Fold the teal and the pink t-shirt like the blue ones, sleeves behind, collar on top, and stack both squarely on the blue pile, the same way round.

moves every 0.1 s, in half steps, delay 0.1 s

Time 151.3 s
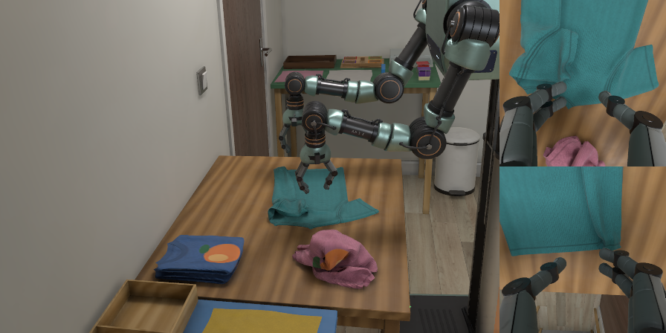C523 R532692729499600497400499510045t500469645i512530647m488530647e611642724 L540690641502599514600498504044t500531646i512470646m488470646e616650624

R514496502 L514494494500500500500
hold
L502498501
hold
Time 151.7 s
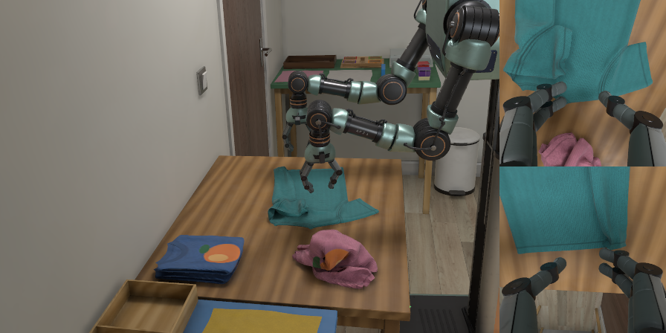C523 R534692729499600497400500510045t500469645i512530647m488530647e614643724 L542689640502599514600498504044t500531646i512470646m488470646e618651623

hold
hold
B496500500
B483499499
B467497499
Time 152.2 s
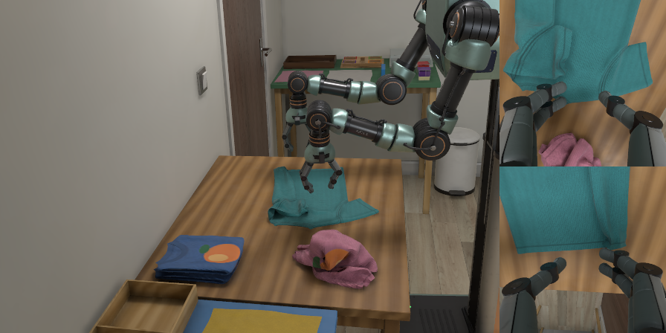C523 R535692729500600497400500510045t500469645i512530647m488530647e616643724 L543690640502599514600497504044t500531646i512470646m488470646e620651623

B453496498
B447496498
B450497498
B461497499
